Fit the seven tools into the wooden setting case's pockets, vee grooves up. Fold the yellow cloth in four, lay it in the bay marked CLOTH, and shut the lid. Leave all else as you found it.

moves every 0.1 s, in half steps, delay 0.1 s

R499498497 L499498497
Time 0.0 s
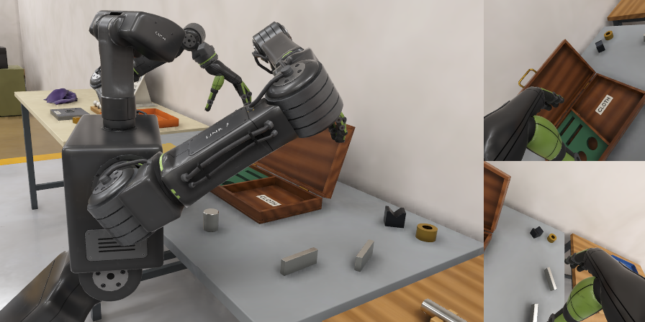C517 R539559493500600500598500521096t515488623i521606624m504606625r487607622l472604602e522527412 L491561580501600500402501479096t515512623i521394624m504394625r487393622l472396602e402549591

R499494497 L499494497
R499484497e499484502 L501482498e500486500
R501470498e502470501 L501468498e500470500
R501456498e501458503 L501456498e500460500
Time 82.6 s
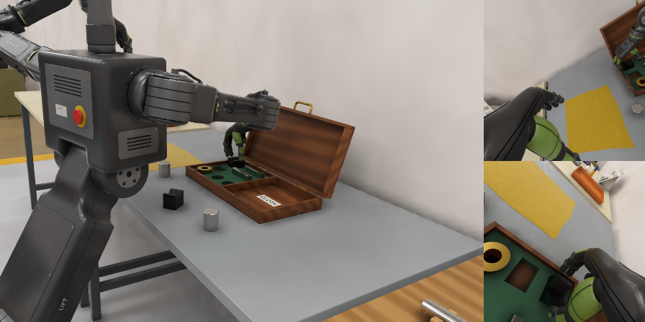C517 R497611637505600502447501585061t515509624i524585625m506585626r490540566l478540559e514555543 L394530637500600501433501425096t515512623i521394624m504394625r487393622l472396602e316518594

R483458467500476500500e521480486
R478480458499468502500e518490487
R474494454499464502500e514506485
R472500453499462502500e511512487
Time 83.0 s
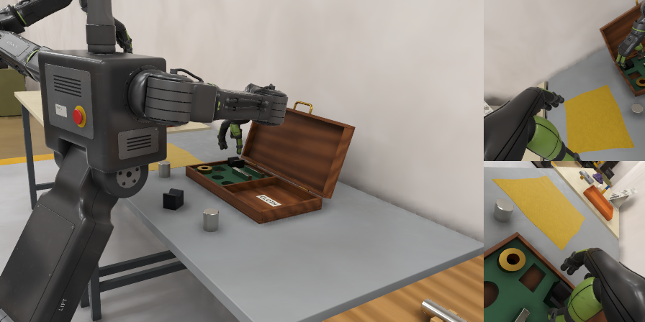C517 R492606630504600503430501571066t515507624i524587625m506588626r490540566l478540559e519554539 L394530637500600501433501425096t515512623i521394624m504394625r487393622l472396602e316518594

R472500453499462502500
R471500450499462502500
R471500450499462502500
R472498453497462501500
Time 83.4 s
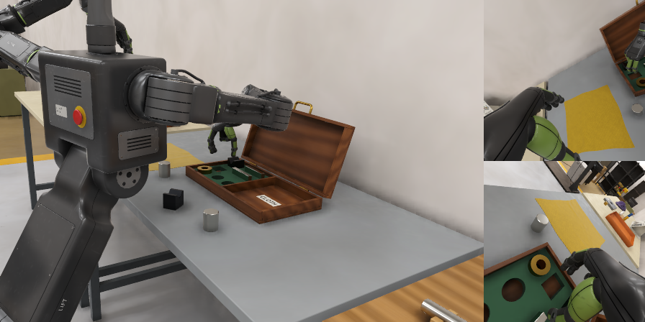C517 R486606621503600503414501551066t515507624i524587625m506588626r490540566l478540559e521555537 L394530637500600501433501425096t515512623i521394624m504394625r487393622l472396602e316518594

R474498454497462501500
R472500453499462502500
R473500451499464502500
R473498451499464502500e502496501
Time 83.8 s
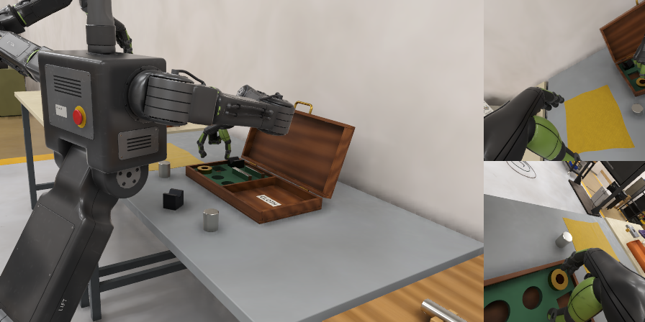C517 R480607611501600503403501525066t515507624i524587625m506588626r490540566l478540559e522558535 L394530637500600501433501425096t515512623i521394624m504394625r487393622l472396602e316518594

R472498453498462499500e498494504
R472498453498462499500
R472500453499462502500
R474500454499462502500
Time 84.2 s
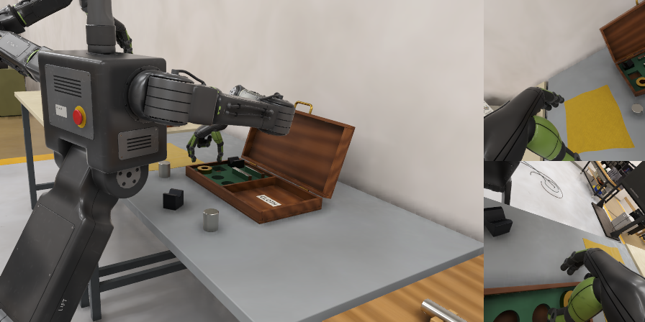C517 R473607600500600503400501493066t515507624i524587625m506588626r490540566l478540559e522558535 L394530637500600501433501425096t515512623i521394624m504394625r487393622l472396602e316518594

R472500453497462501500
R470498452498462499500
R472498453500464500500
R472498453500464500500e495496506
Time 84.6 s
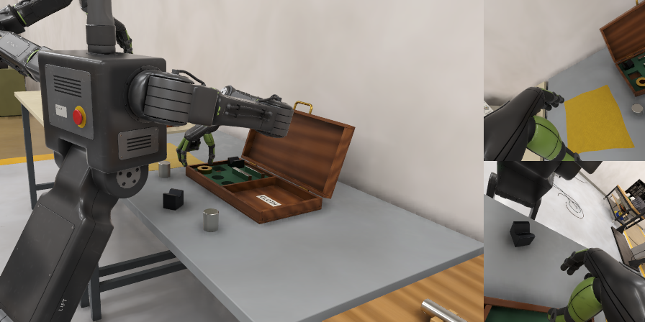C517 R467607592500600502405501468066t515507624i524587625m506588626r490540566l478540559e521559535 L394530637500600501433501425096t515512623i521394624m504394625r487393622l472396602e316518594

R473500451498462499500
R472500453498462499500
R472500453497462501500
R472498453498462499500
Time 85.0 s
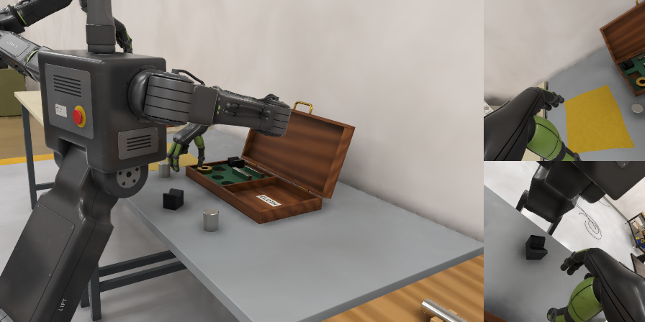C517 R461607582500600502418501443066t515507624i524587625m506588626r490540566l478540559e520559536 L394530637500600501433501425096t515512623i521394624m504394625r487393622l472396602e316518594

R472498453500462500500
R472500453500464500500
R473500451498464499500e483498516
R472500453498462499500e483496516
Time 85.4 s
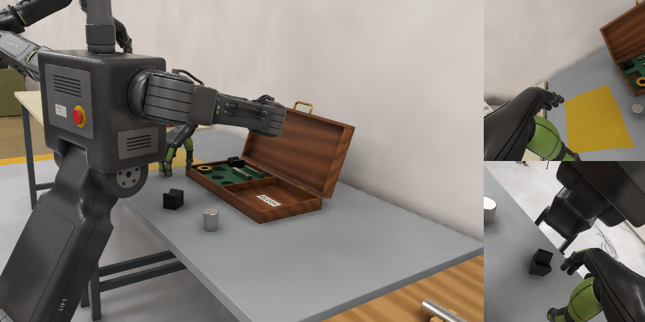C517 R455608572500600501437501422066t515507624i524587625m506588626r490540566l478540559e517560539 L394530637500600501433501425096t515512623i521394624m504394625r487393622l472396602e316518594

R473498455498464499500
R475498456499466502500
R480498463499472502500
R487500473500480500500
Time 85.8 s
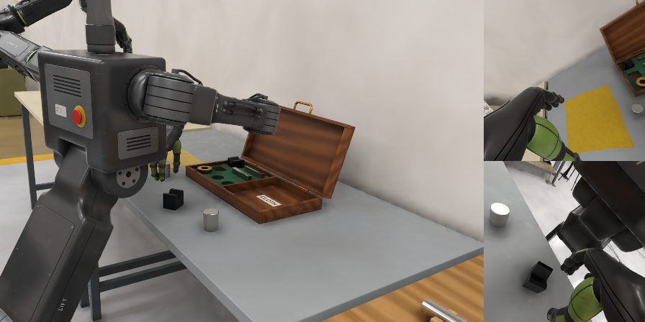C517 R449608563499600500460500408066t515507624i524587625m506588626r490540566l478540559e514560542 L394530637500600501433501425096t515512623i521394624m504394625r487393622l472396602e316518594

R492500485500488500500
hold
hold
hold
R515506487
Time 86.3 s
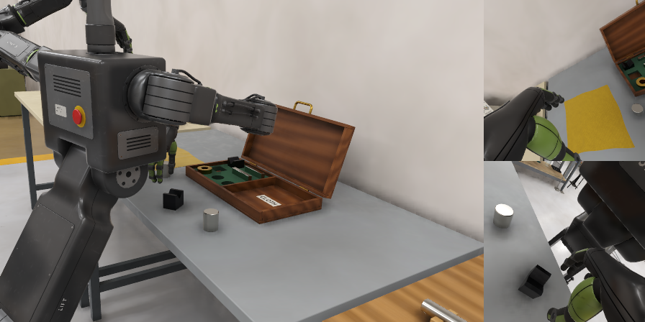C517 R447608561500600500467500406066t515507624i524587625m506588626r490540566l478540559e512560543 L394530637500600501433501425096t515512623i521394624m504394625r487393622l472396602e316518594

R531514478500502500500
R540522473
R539528475
R524534483
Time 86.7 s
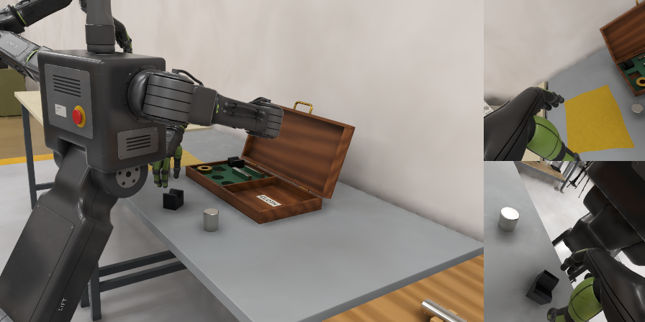C517 R454612557499600500466500406066t515507624i524587625m506588626r490540566l478540559e518563537 L394530637500600501433501425096t515512623i521394624m504394625r487393622l472396602e316518594

R509534491e500510496
R502528496
R499518497
R499508497
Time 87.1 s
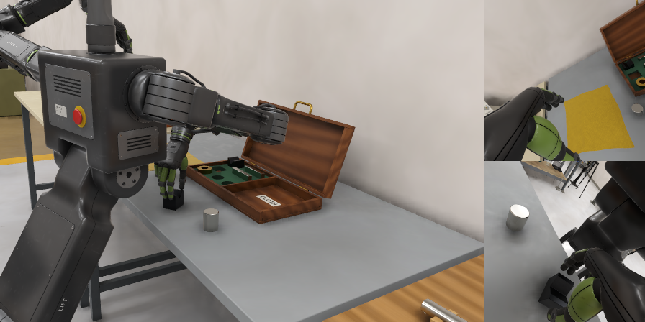C517 R456618555500600500466500406066t515507624i524587625m506588626r490540566l478540559e519565535 L394530637500600501433501425096t515512623i521394624m504394625r487393622l472396602e316518594

R501502498
hold
Rt500505500i500495500m500495500
hold
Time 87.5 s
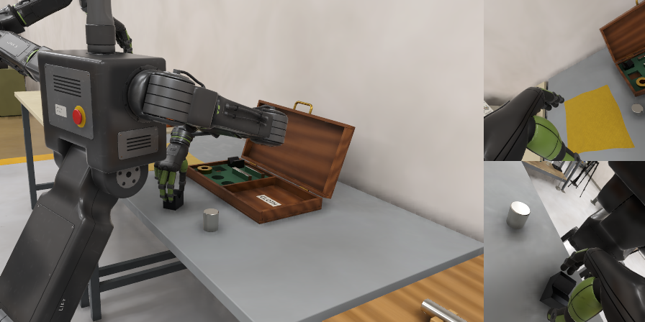C517 R456620556499600500466500406066t515507624i524587625m506588626r490540566l478540559e519565535 L394530637500600501433501425096t515512623i521394624m504394625r487393622l472396602e316518594

Rm500495500
Rt500504500i500495500m500495500
Rt500504500i500495500m500495500
Rt500504500i500495500m500494500
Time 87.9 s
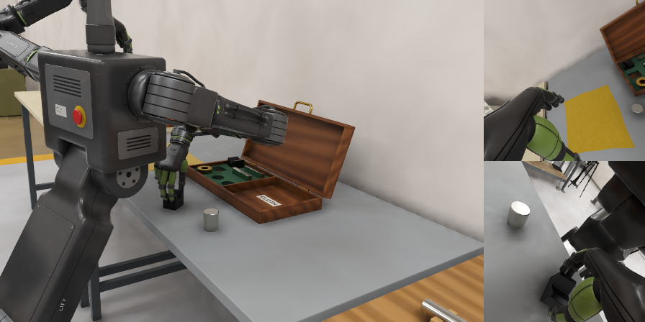C517 R456620556499600500466500406055t515511624i524582625m506582626r490540566l478540559e519565535 L394530637500600501433501425096t515512623i521394624m504394625r487393622l472396602e316518594

Rt500504500i500495500m500494500
Rt500504500i500500499m500499500
Rt500499500i500499500m500499499
Rt501516497i499492499m500491497r500500499l501500499
Rt503532492i498483497m500483495r500500497l501500497
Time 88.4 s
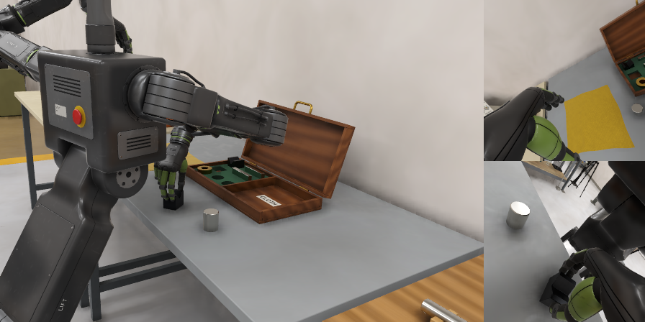C517 R456620555499600500466500406048t515515625i524578625m506578626r490540566l478540559e519565535 L394530637500600501433501425096t515512623i521394624m504394625r487393622l472396602e316518594

Rt504543485i498477494m499477492
Rr500500497
Rt504543484i498477494m499477492r500500497l501500498
Rl501501498
Rr500500497l500501498
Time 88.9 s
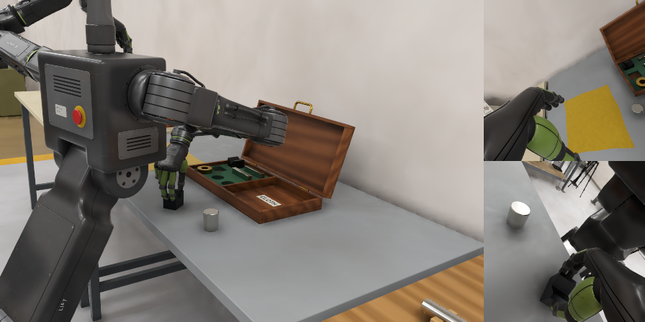C517 R456620555499600500466500406043t515518624i524576625m506576625r490540562l479540556e519566535 L394530637500600501433501425096t515512623i521394624m504394625r487393622l472396602e316518594

Rr500501497l500500498
hold
Rr500501497l500501498
hold
hold
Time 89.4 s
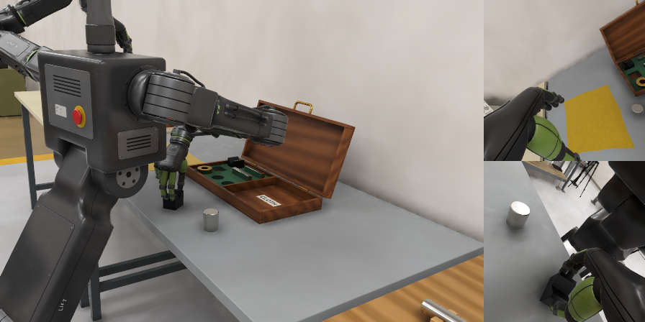C517 R456620555500600500466500406043t515518624i523576625m506576625r490541558l478541553e519565535 L394530637500600501433501425096t515512623i521394624m504394625r487393622l472396602e316518594

R501476498r500501499l500501498
R502456501500502500500
R505440513500508500500
R508432524500516500500r499501499
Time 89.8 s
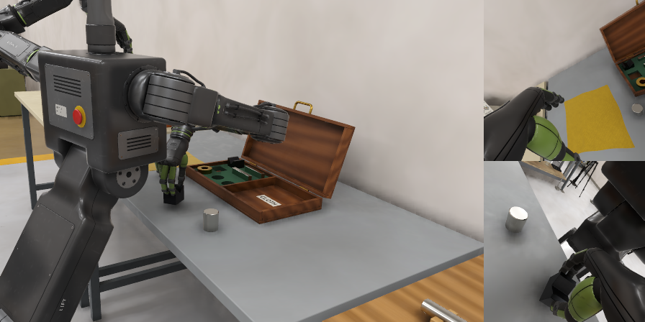C517 R457613557500600500464500407043t515518624i523576625m506576625r490542556l478542551e519562536 L394530637500600501433501425096t515512623i521394624m504394625r487393622l472396602e316518594

R511446528500526500500
R513470529500534500500
R513484531500536500500
R514488536500536500500e511490492
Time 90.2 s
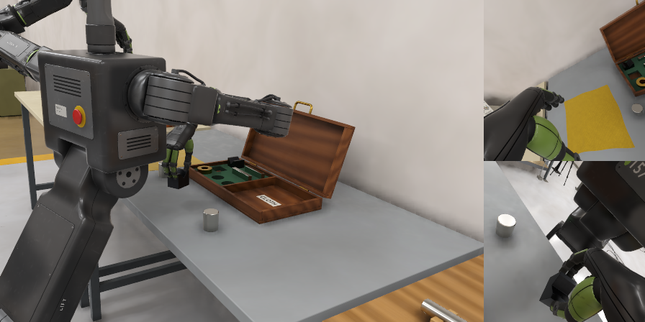C517 R459606563500600500446500416043t515518624i523576625m506576625r489542556l478542550e521559535 L394530637500600501433501425096t515512623i521394624m504394625r487393622l472396602e316518594

R514490540502538501500e507492495
R514492540502538501500e507494495
R514492540500538500500e504498496
R514492538500538500500e504498496
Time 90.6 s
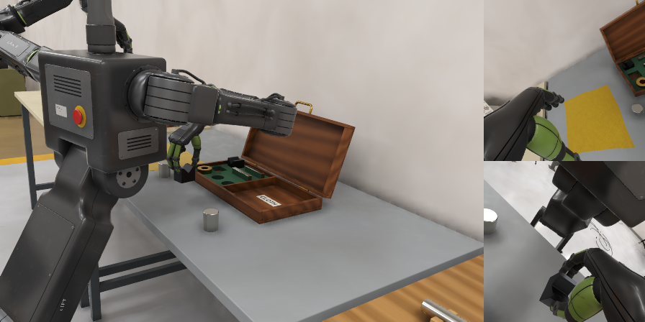C517 R462605572500600500425500434043t515518624i523576625m506576625r489542556l478542550e523558533 L394530637500600501433501425096t515512623i521394624m504394625r487393622l472396602e316518594

R514492538502536501500e504496496
R516492539503536499500e504496497
R515492541503538499500e503496499
R514492540502538501500e503496499
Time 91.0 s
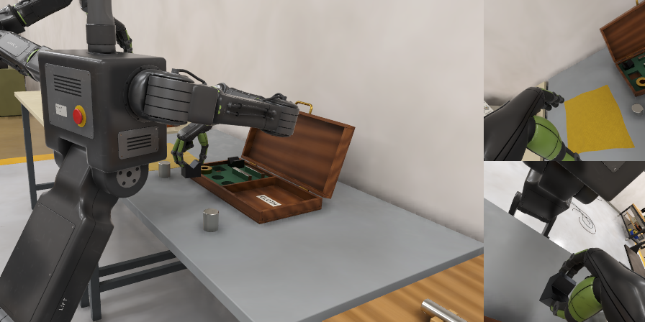C517 R465604581500600500409500458043t515518624i523576625m506576625r489542556l478542550e524558532 L394530637500600501433501425096t515512623i521394624m504394625r487393622l472396602e316518594

R514490540502538501500e503494499
R514490540500538500500e503492499
R514492538500536500500
R514492538503536499500
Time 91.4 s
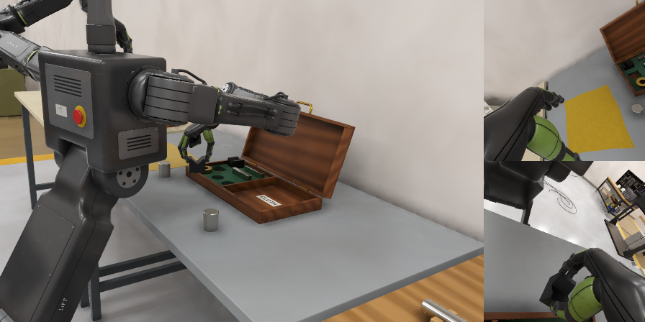C517 R469603591499600500401499485043t515518624i523576625m506576625r489542556l478542550e525557531 L394530637500600501433501425096t515512623i521394624m504394625r487393622l472396602e316518594

R514490540503538499500
R515490541503538499500
R514492538502536501500
R514492538502538501500
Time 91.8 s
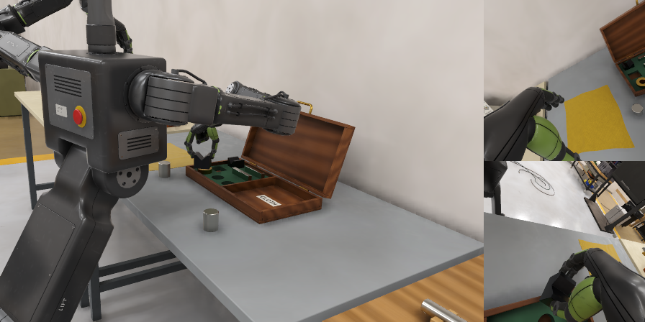C517 R473603601500600501401500517043t515518624i523576625m506576625r489542556l478542550e525556531 L394530637500600501433501425096t515512623i521394624m504394625r487393622l472396602e316518594

R514492540501538498500t503542484r500501500e497490505
R515490541501538498500e496486507
R514490540503536499500e497488505
R514490540503536499500e496488507
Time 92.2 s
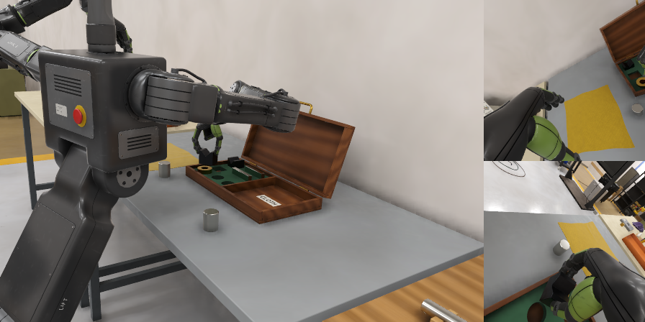C517 R476602609500600500409500541043t514518624i523576625m506576625r490543556l478542550e525555532 L394530637500600501433501425096t515512623i521394624m504394625r487393622l472396602e316518594

R514492538502538501500e496488509
R514490538502538501500e494484513
R516490539501538498500
R514490540501536498500
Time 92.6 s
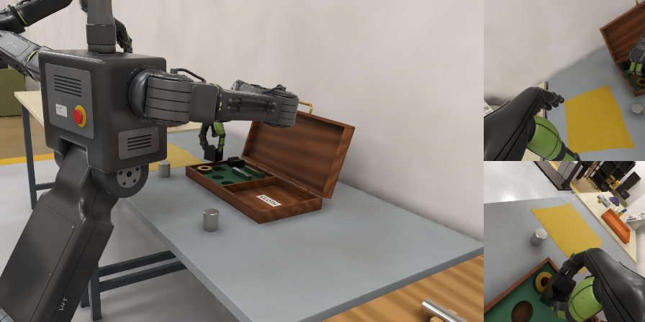C517 R479601619500600501424499565043t514518624i523576625m506576625r490543556l478542550e524552534 L394530637500600501433501425096t515512623i521394624m504394625r487393622l472396602e316518594

R513492538503536499500
R512498535503536499500
R511520523501526498500
R505540512500512500500
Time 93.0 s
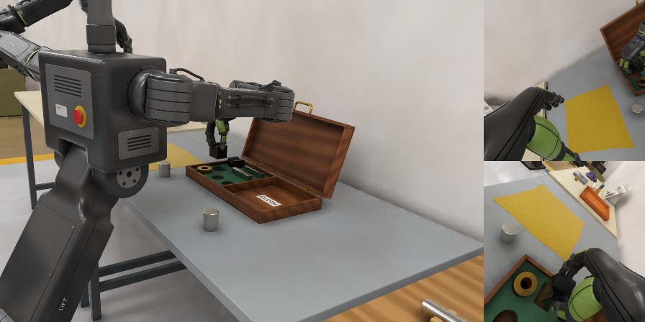C517 R482602627501600501443500582043t514518624i523576625m506576625r490543556l478542550e522550536 L394530637500600501433500425096t515512623i521394624m504394625r487393622l472396602e316518594

R501542503
R501530498
R500512496
R499498497503500499500
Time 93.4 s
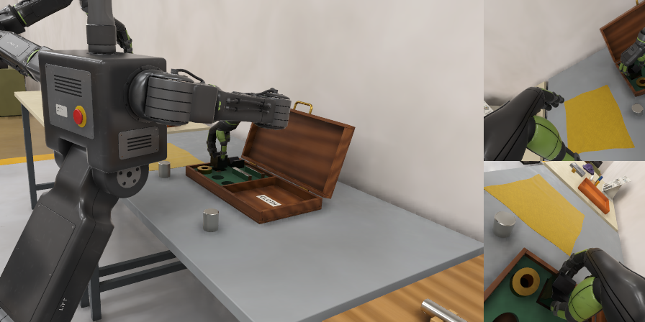C517 R482611628500600500446500584043t514518624i523576625m506576625r490543556l478542550e520555538 L394530637500600501433500425096t515512623i521394624m504394625r487393622l472396602e316518594

R499492497e499494502
Re499494502
hold
hold
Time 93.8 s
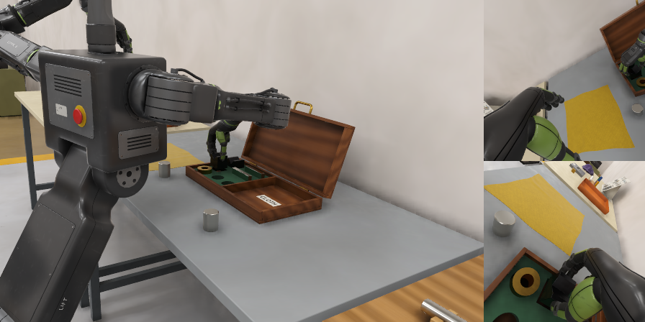C517 R482611628501600501446499584043t514518624i523576625m506576625r490543556l478542550e520555537 L394530637500600501433501425096t515512623i521394624m504394625r487393622l472396602e316518594

R500498496500500500500
R501502494
R501502494
R500500496500500500500
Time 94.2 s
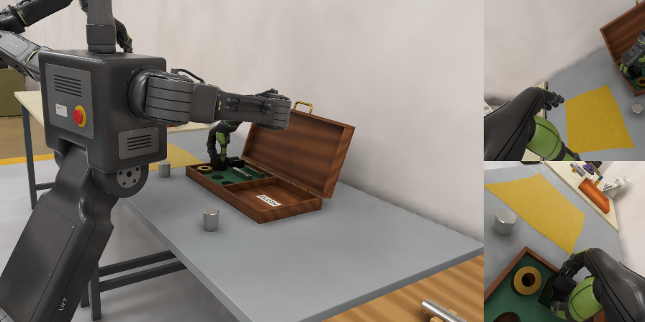C517 R482612628501600501446499584043t514518624i523576625m506576625r490543556l478542550e520555537 L394530637500600501433501425096t515512623i521394624m504394625r487393622l472396602e316518594

R499500497
R499502497
R499500497
R500498496
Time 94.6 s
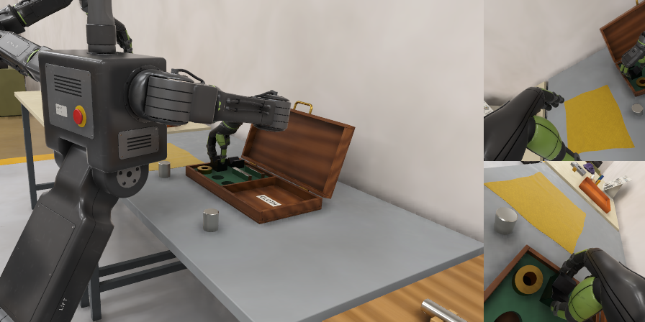C517 R482614628501600501446500584043t514518624i523576625m506576625r490543556l478542550e520556537 L394530637500600501433501425096t515512623i521394624m504394625r487393622l472396602e316518594

hold
hold
R501494498
hold
hold
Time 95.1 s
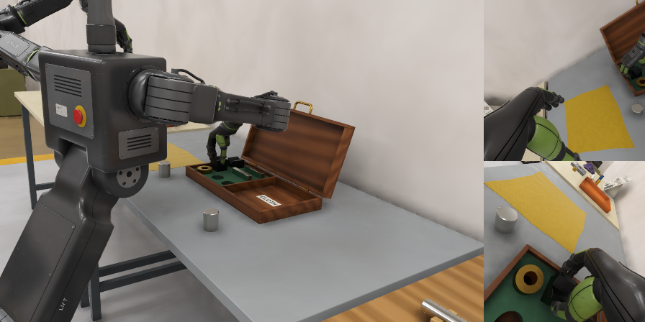C517 R483615628501600501446500584043t514518624i523576625m506576625r490543556l478542550e520557537 L394530637500600501433501425096t515512623i521394624m504394625r487393622l472396602e316518594

R499498497
R499504497
R500508496
R500510496500500500500t503533490i499482496m500482495
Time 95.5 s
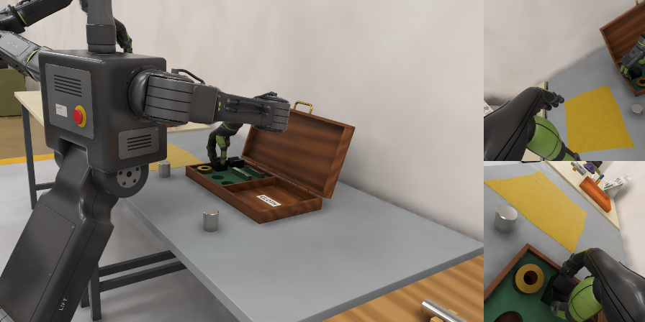C517 R483616628501600501446500584043t514518624i523576625m506576625r490543556l478542550e520557537 L394530637500600501433501425096t515512623i521394624m504394625r487393622l472396602e316518594

Rt501512498i500494499m500494499
Rt500499500i500501500m500501500
Rt500497500i499503500m499503500
Rt500496500i499505500m500505500
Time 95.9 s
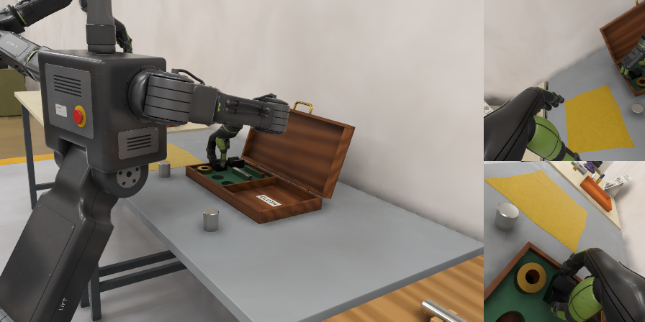C517 R482617628500600501446499584046t514516624i524577625m506577626r490543556l478542550e519558537 L394530637500600501433501425096t515512623i521394624m504394625r487393622l472396602e316518594

Rt500490499i500511500m500510499r500498503l500498504
Rt500492499i500508500m501507499r500499503l500499503
Rt501496500i501502500m500502500r500498506l501498506
Rt501501500l501499502
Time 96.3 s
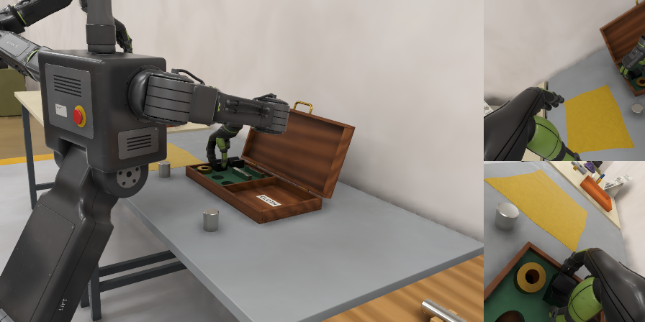C517 R483617628501600501446500584063t514508624i523587625m506586625r490542558l478541553e519558537 L394530637500600501433501425096t515512623i521394624m504394625r487393622l472396602e316518594

Rm500498500l501498504
Rt500502500i500499500r500500502l501499503
R499498497r500500502
Rr500500502
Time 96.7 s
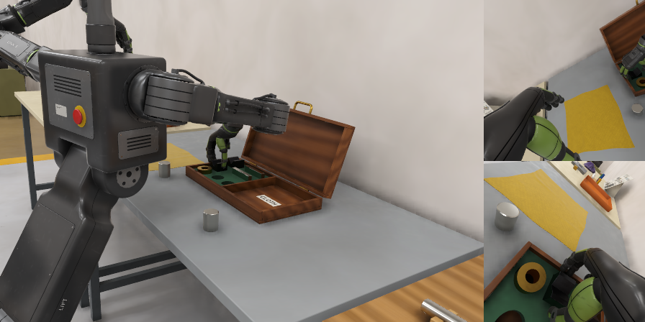C517 R483617628501600501446500584061t515509624i524585625m506584625r490541563l479539557e519558537 L394530637500600501433501425096t515512623i521394624m504394625r487393622l472396602e316518594

Rr500500502l500500501
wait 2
R499480497 L493510496500506500500
R497462496t500502500i500499500 L484524496500516500500
R480448495t500507500i500497500m500497500e504464506 L473540496500526500500
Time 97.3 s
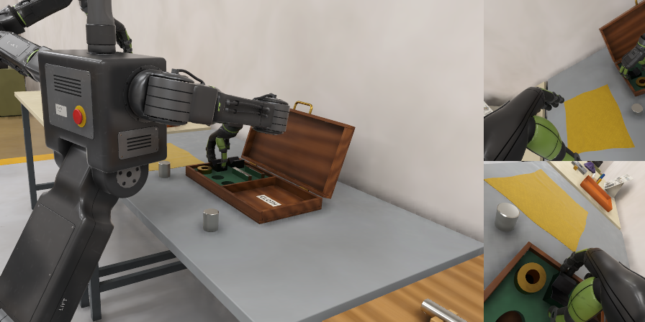C517 R482616628500600501446500584060t515509624i524585625m506584625r490541565l478539559e519558537 L394531637500600500432500426096t515512623i521394624m504394625r487393622l472396602e316519594

R457444492t500502500i500499500m500499500r500499501 L467554495500532500500
R430462488i500499500m500499500 L461562494500536500500
R412486483 L460562496500536500500
R403498483 L462562497500536500500
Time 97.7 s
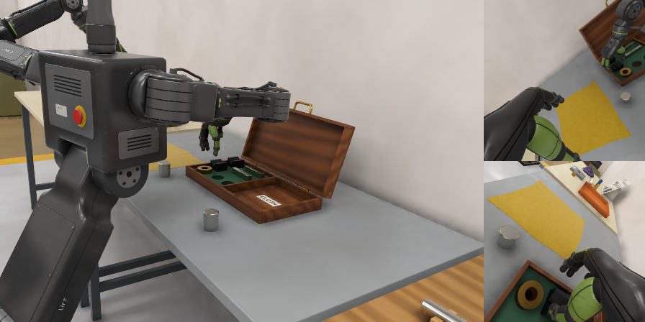C517 R471606627501600501446500584055t515512624i524583625m506583625r490540566l478539559e518550540 L386544637500600500416500446096t515512623i521394624m504394625r487393622l472396602e309528584

R404500486 L463562497500538500500
R411500485499498502500e462494532 L462564497502538501500
R420498485e464504527 L462562497502536501500
R442498487e474516516 L462562497500536500500
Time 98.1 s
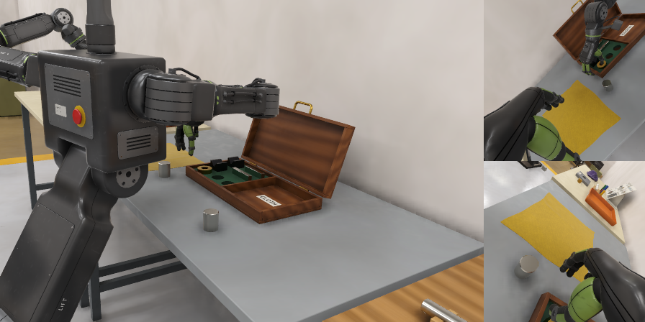C517 R453607625500600500445500584056t515512624i524583625m506583625r490540566l478539559e513549545 L378556637500600500405500469096t515512623i521394624m504394625r487393622l472396602e307531579

R464498491e481516511 L462562497500536500500
R485496495e487506509 L462560497502538501500
Re494504504 L462560497502538501500
L466558497500534500500
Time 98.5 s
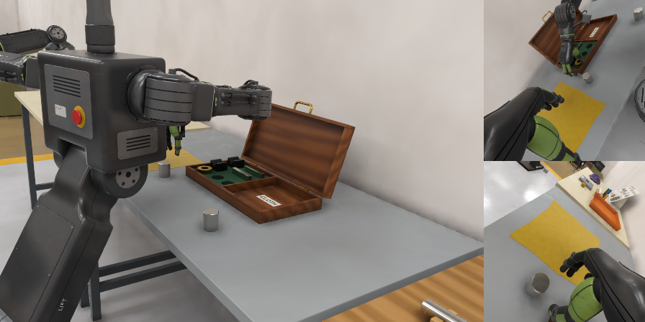C517 R444607623500600500445500584056t515512624i524583625m506583625r490540566l478539559e509552547 L370570637501600500400501495096t515512623i521394624m504394625r487393622l472396602e306534577

R501500498 L468552497502530501500
L475538496502524501500
L484522496500516500500
L495508497
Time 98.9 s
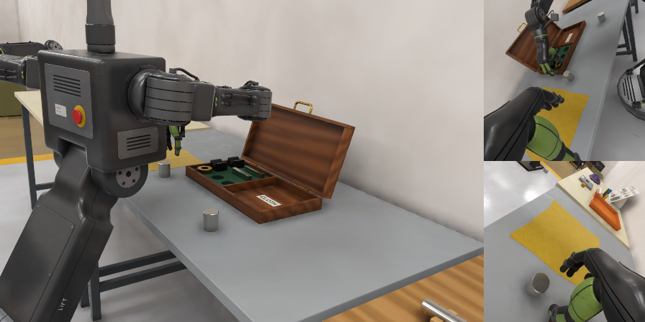C517 R444607623500600500445500583056t515512624i524583625m506583625r490540566l478539559e509552547 L363582637501600500402501518096t515512623i521394624m504394625r487393622l472396602e306536579

hold
hold
hold
hold
hold
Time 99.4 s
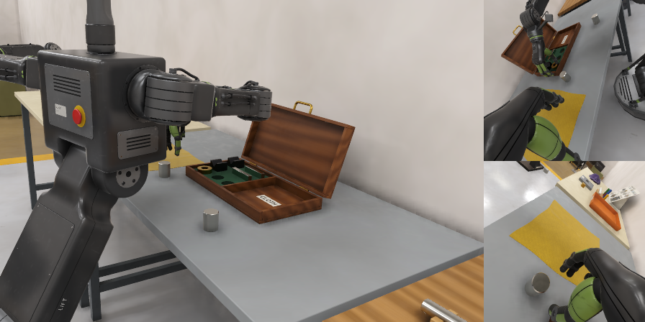C517 R444607623500600500445500583056t515512624i524583625m506583625r490540566l478539559e509552547 L362583637501600500402501521096t515512623i521394624m504394625r487393622l472396602e307536579

L500496496
L501494494
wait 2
L499498497
R498498495
R483506489e488516505
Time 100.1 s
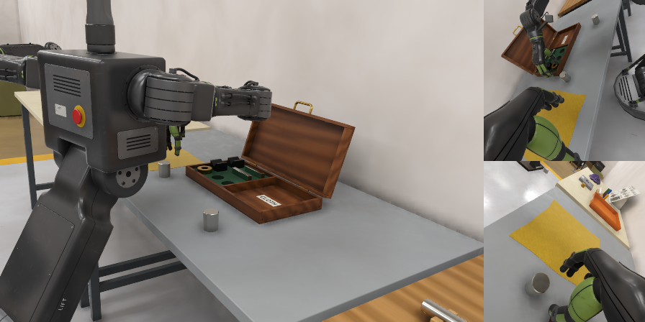C517 R444607623500600500445500583056t515512624i524583625m506583625r490540566l478539559e509552547 L362583637501600500402501521096t515512623i521394624m504394625r487393622l472396602e306536579

R470516483e485532504
R465524480e482534505
R470528483e482528505
R484534488e485536499
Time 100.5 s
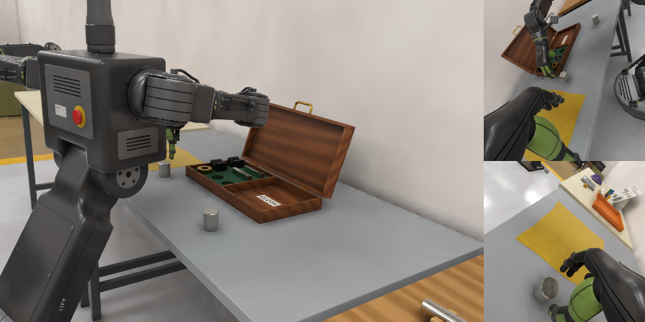C517 R439610621500600500445500583056t515512624i524583625m506583625r490540566l478539559e507557548 L362583637501600500402501521096t515512623i521394624m504394625r487393622l472396602e306536579

R495534493e487544494
R499528497e489534495
R501520498
hold
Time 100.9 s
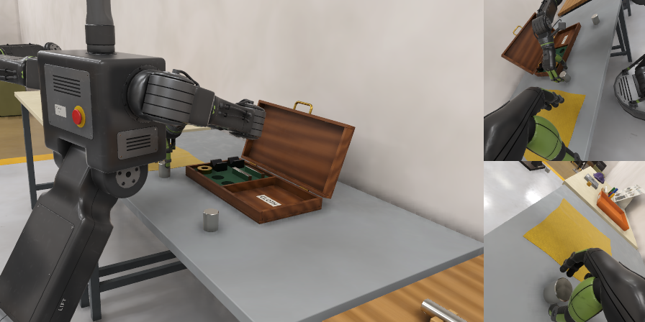C517 R436618620500600500445500584056t515512624i524583625m506583625r490540566l478539559e505565547 L362583637501600500402501521096t515512623i521394624m504394625r487393622l472396602e306536579

hold
hold
Rt500505500i500495500m500495500
hold
Ri500495500m500495500
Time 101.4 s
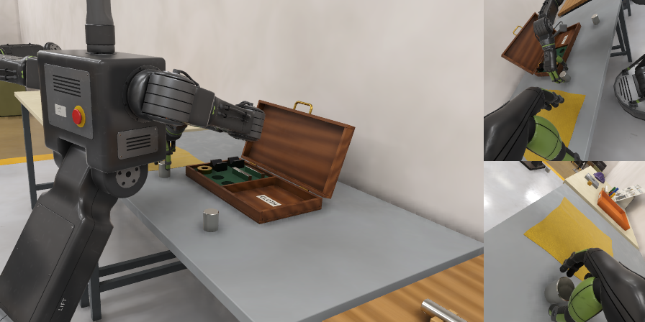C517 R436619620500600500445500583054t515512624i524582625m506582625r490540566l478539559e505566547 L362583637501600500402501521096t515512623i521394624m504394625r487393622l472396602e306536579

Rt500504500i500495500m500495500
Rt500504500i500495500m500495500
Ri500495500m500495500
Rt500503500i500495500m500495500
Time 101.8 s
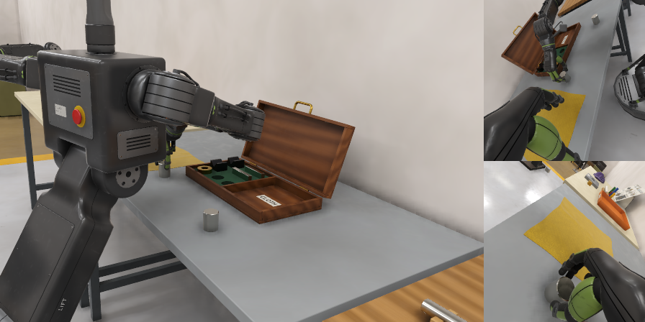C517 R437619620500600500445500583042t515518624i524575625m506575625r490540566l478539559e505566547 L362583637501600500402501521096t515512623i521394624m504394625r487393622l472396602e306536579

Rt500503500i500495500m500501500
Rt500503500i500495500m500501500
Rt500503500i500495500
Rt500503500i499500500
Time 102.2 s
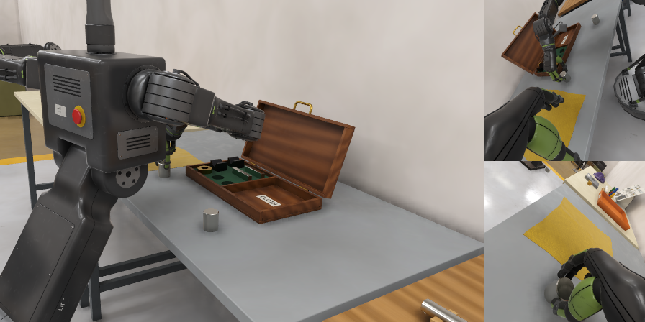C517 R436619620500600500445500583035t515521624i524569625m506574625r490540566l478539559e505566547 L362583637501600500402501521096t515512623i521394624m504394625r487393622l472396602e306536579

Rt500504499i499497499m500497499
Rt501515497i499492498m500492498r500500497l501501498
Rt501519495i499489497m500490497
Rt502522494i499488497m500489497r500500497l501501497
